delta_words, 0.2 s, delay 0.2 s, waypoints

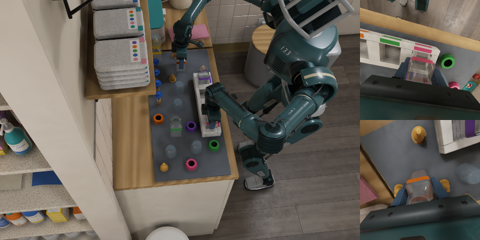R 23 1351 1151, 0 100 0, 1 0 -100, 57. L 148 1340 816, 1 100 0, 12 0 -99, 48. Base. Camera 2290, 1 85 52, 100 -1 0

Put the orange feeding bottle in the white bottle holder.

R down 2 tipaway 0 close 16 L right 0 ccw 1 close 10 B500500500
